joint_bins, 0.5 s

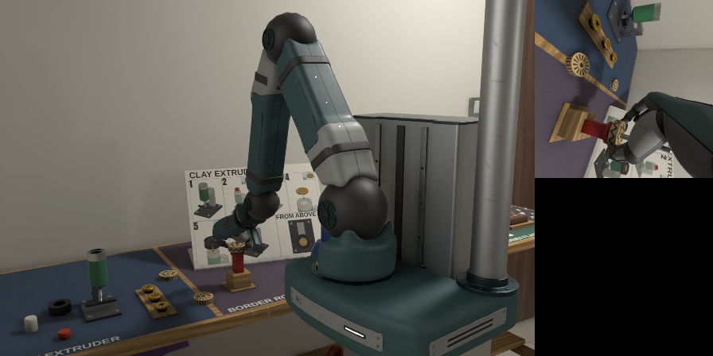R joints 94 27 140 -43 -61, 6 -481 915, -56 -47 -68, 65 -76 0, 28, tips 15 16 125, 16 73 125, 6 45 63. Torso joints 634. Base. Camera 627 583 1328, -55 -81 -19, -82 57 -2

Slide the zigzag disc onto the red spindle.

128 131 127 126 128 72 127 116 130 128 139 130 128 128 128 128 128 128 128
